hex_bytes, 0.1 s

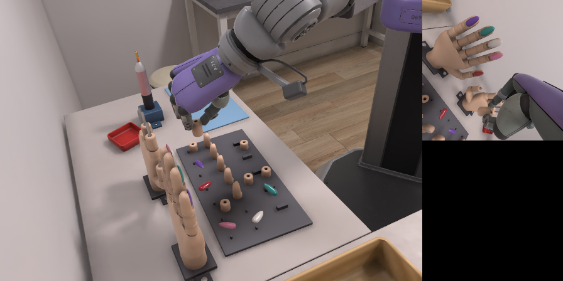R -61 339 489, -19 87 46, -92 1 -39, 0, tips 15 34 122, 16 60 122, 7 32 71, -8 29 66, -17 31 57. Base. Camera 1312, -7 61 79, 99 11 0

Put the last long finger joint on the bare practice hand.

7078B17DD800800800FF1800800800800800800800800800800800800800800800800800800
